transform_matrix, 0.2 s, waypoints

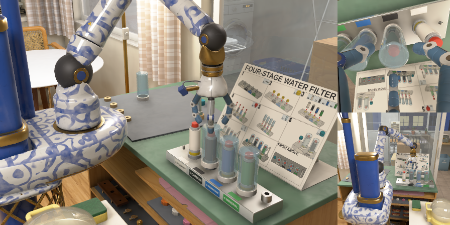R 352 -298 183, 3 1 -100, 67 75 3, 67, tips 0 -41 146, 36 21 146, -36 21 146. Base. Camera -338 -1121 659, 51 77 -38, 83 -55 -1
matrix: -0.746 0.666 0.031 0.352 0.666 0.746 0.009 -0.298 -0.017 0.027 -0.999 0.183; gripper: 0.067; thumb: 0.000 -0.041 0.146; index: 0.036 0.021 0.146; middle: -0.036 0.021 0.146
base: 0.000 0.000 0.000

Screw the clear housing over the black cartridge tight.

matrix: -0.746 0.666 0.006 0.352 0.666 0.746 0.004 -0.297 -0.002 0.007 -1.000 0.174; gripper: 0.068; index: 0.037 0.021 0.146; middle: -0.037 0.021 0.147
